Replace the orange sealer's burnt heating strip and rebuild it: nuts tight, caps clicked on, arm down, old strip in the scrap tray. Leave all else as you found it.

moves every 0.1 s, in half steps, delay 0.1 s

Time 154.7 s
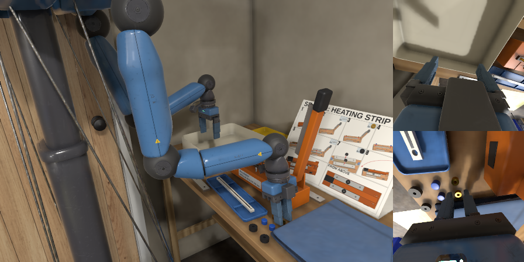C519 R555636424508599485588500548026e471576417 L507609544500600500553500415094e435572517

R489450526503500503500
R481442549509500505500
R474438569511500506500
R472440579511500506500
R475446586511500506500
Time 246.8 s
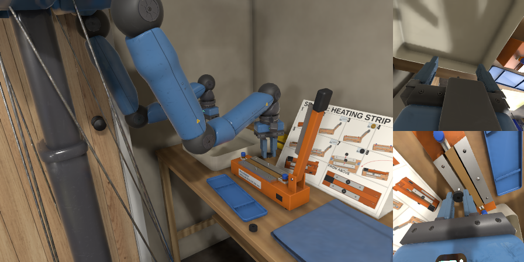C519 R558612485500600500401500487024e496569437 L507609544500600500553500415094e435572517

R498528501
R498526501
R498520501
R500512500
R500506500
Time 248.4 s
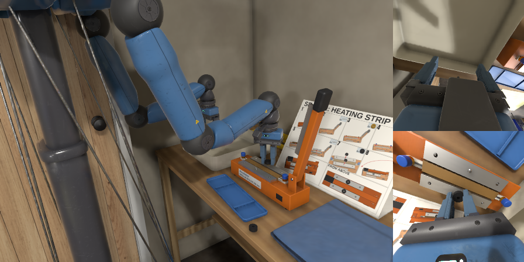C519 R558619485500600500416500555024e495570437 L507609544500600500553500415094e435572517

R497502499500604500500
R498502501500604500500
R498502501500606500500
R498502501500606500500
R496502502500604500500
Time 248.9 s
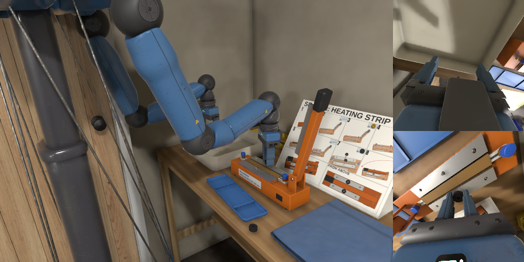C519 R558619485500600500499500600024e495570437 L507609543500600500553500415094e435572517

R496502502500604500500
R496502502500604500500
R496502502500604500500
R497502503500604500500
R499502503501606502500
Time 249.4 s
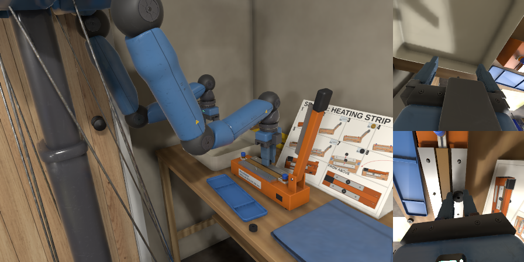C519 R558619485500600499582500557024e495570437 L507609543500600500553500415094e435572517

R499502503502606499500
R499502503502604499500
R499502503500600500500
R499502503500582500500
R499502503502560499515
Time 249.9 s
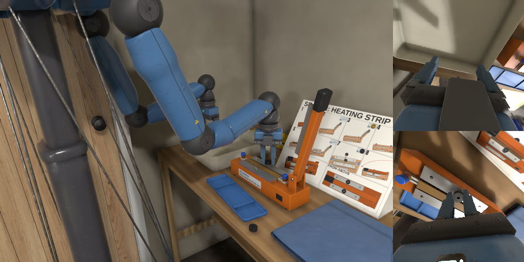C519 R558619485500600500593500464024e495570437 L507609544500600500553500415094e435572517

R499502503502534499510
hold
hold
hold
R501500502500500500500
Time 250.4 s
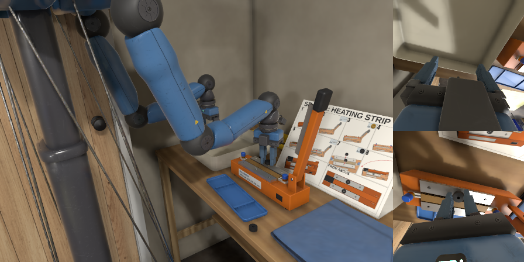C519 R558619485500600500579500439034e495570437 L507609544500600500553500415094e435572517

R500500500500496500500
R500498500500478500500
R500498500500456500500
R500498500500430500500
R500500500500410500500
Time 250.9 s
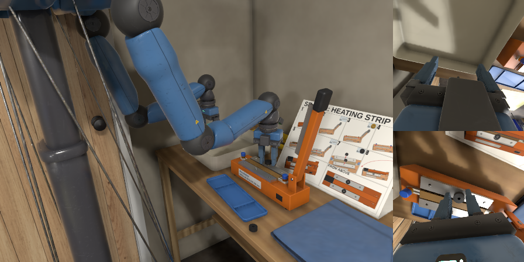C519 R558619485500600500589500454034e495570437 L507609544500600500553500415094e435572517

R500500500500402500500
R500500500500400500500
R500498500500400500500
R500498500500398500500
R500500500500398500500
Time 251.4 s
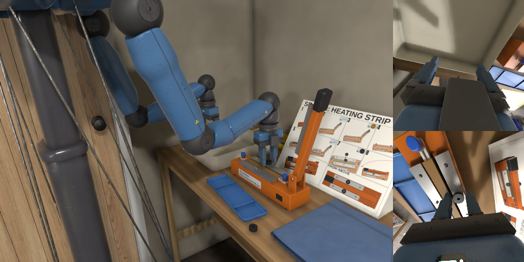C519 R558619485500600500591500541034e495570437 L507609544500600500553500415094e435572517

R499500498500400500500
R499500498500400500500
R500498500500398500500
R500498500500398500500
R500500500500400500500
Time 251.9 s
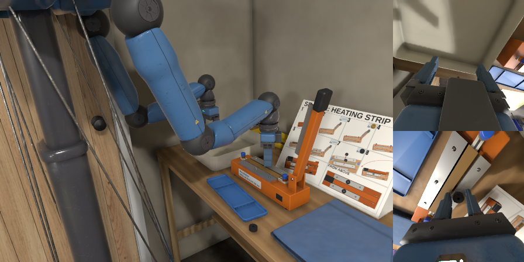C519 R558619485500600500518500598034e495570437 L507609544500600500553500415094e435572517

R500500500500400500500
R500500500500400500500
R500498500500400500500
R500498500500398500500
R500500500500398500500
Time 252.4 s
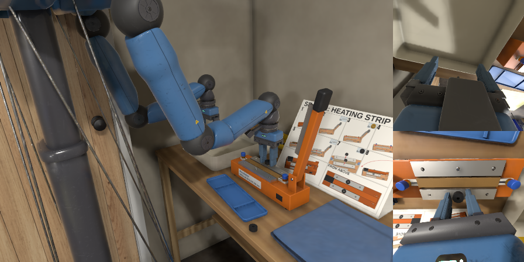C519 R558619485500600500430500572034e495570437 L507609544500600500553500415094e435572517

R500500500499400498500
R500498500499400498500
R498498501500398500500
R498500501500398500500
R500500500500400500500
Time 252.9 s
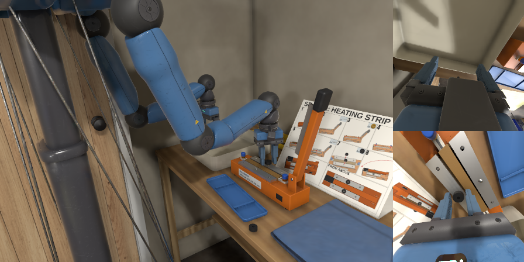C519 R558619485500600500401500483034e495570437 L507609544500600500553500415094e435572517

R499500498500400500500
R500498500500398500500
R500498500500398500500
R500500500500400500500
R499500498500400500500
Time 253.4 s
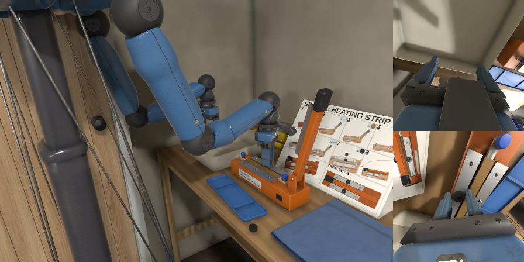C519 R558619485500600500457500410034e495570437 L507609544500600500553500415094e435572517

R500498500500402500500
R500500500500420500500
R500500500500442500500
R500500500500470500500
hold
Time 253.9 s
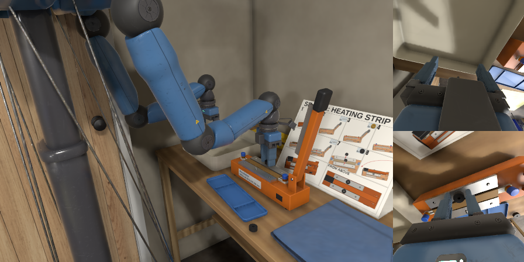C519 R558619485500600500534500406034e495570437 L507609544500600500553500415094e435572517

hold
R497498499500500500481
hold
R500500500
hold
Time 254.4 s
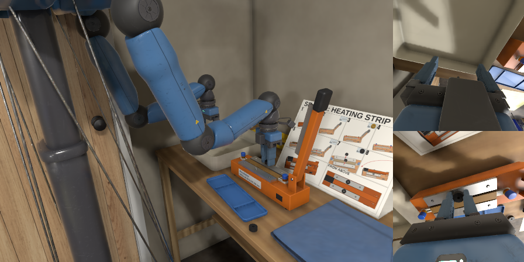C519 R558619485500600500538500408025e495570437 L507609544500600500553500415094e435572517

R501500502502504499500
R501500502502522499500
R501500502500544500500
R501500502500570500500
R501500502500590500500
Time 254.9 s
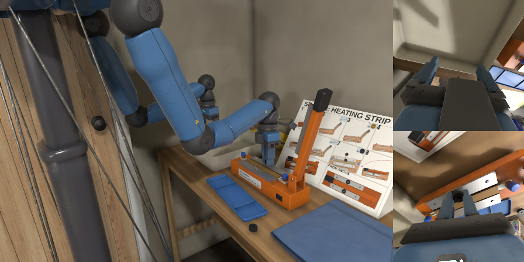C519 R558619485500600500515500401025e495570437 L507609544500600500553500415094e435572517

R501500502500600500500
R501500502500602500500
R500500500500602500500
R500500500500600500500
R500500500500600500500
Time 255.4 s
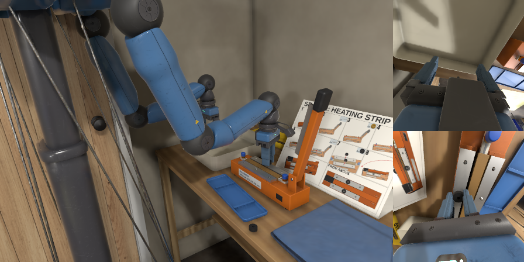C519 R558619485500600500429500429025e495570437 L507609544500600500553500415094e435572517

R500500500500602500500
R500500500500602500500
R500500500500600500500
R500500500500600500500
R498500501500602500500
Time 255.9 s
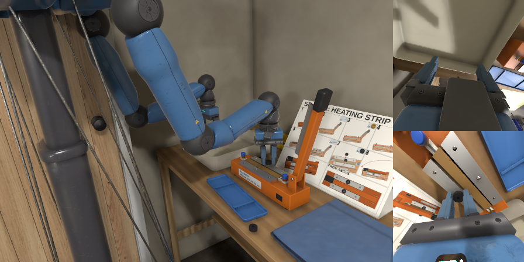C519 R558619485500600500401500517025e495570437 L507609544500600500553500415094e435572517

R498500501500602500500
R498500501500600500500
R498500501500600500500
R498500501500602500500
R498500501500602500500
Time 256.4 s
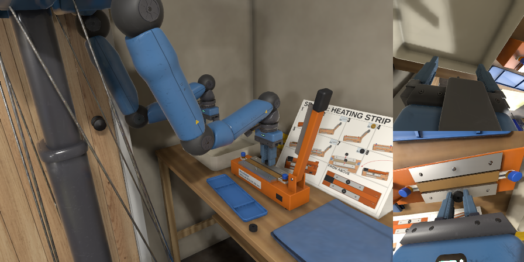C519 R558619485500600500458500591025e495570437 L507609544500600500553500415094e435572517

R498500501500602500500
R498500501500600500500
R498500501500600500500
R498500501500600500500
R498500501500602500500
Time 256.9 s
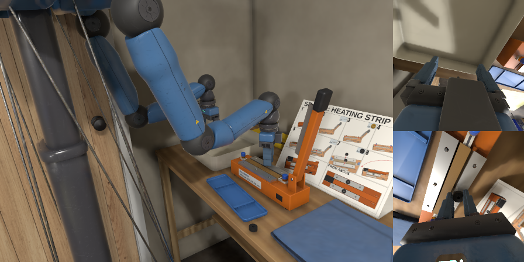C519 R558619485500600500550500587025e495570437 L507609544500600500553500415094e435572517

R498500501500602500500
R499500503500600500500
R499500503500600500500
R499500503500602500500
R499500503500602500500
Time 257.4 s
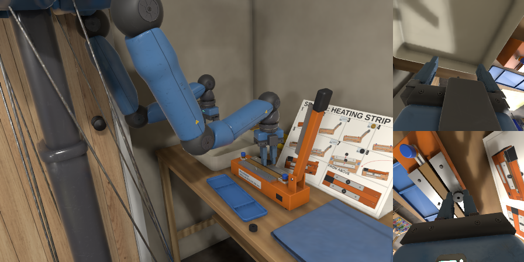C519 R558619485500600500600500509025e495570437 L507609543500600500553500415094e435572517

R499500503500598500500
R499500503500580500500
R499500503500556500514
R499500503500530500509
hold
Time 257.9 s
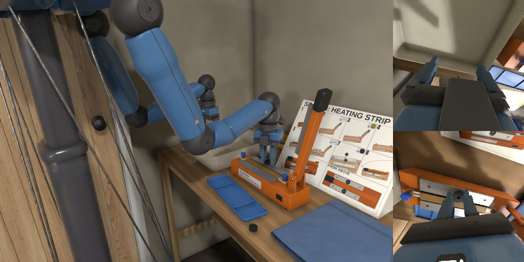C519 R558619485500600500580500440025e495570437 L507609544500600500553500415094e435572517

hold
R500500500502496499500
R500500500502478499500
R499498498500456500500
R500498500500430500500
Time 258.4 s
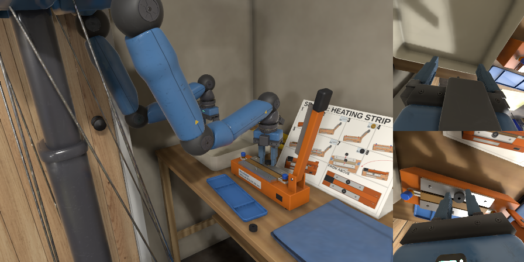C519 R558619485500600500586500449034e495570437 L507609544500600500553500415094e435572517

R500500500500410500500
R500500500500400500500
R500500500500400500500
R500498500500400500500
R500498500500398500500
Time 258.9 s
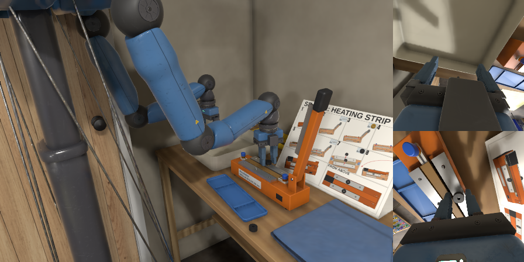C519 R558619485500600500595500532034e495570437 L507609544500600500553500415094e435572517

R500500500500398500500
R500500500500400500500
R500500500500400500500
R499500498500400500500
R499500498500398500500
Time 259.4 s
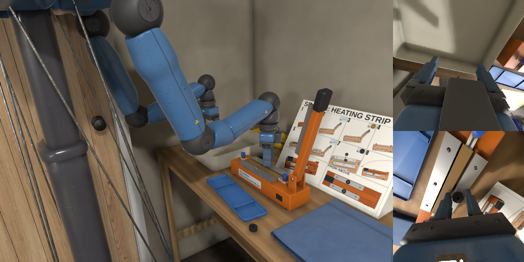C519 R558619485500600500528500596034e495570437 L507609544500600500553500415094e435572517

R500498500500398500500
R500498500500400500500
R500500500500400500500
R500500500500400500500
R500500500500398500500
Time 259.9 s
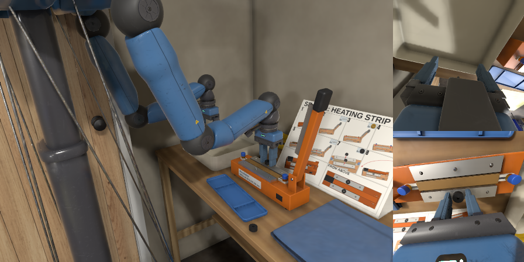C519 R558619485500600500437500578034e495570437 L507609544500600500553500415094e435572517

R500498500499398498500
R500498500499400498500
R498500501500400500500
R500500500500398500500
R500500500500398500500
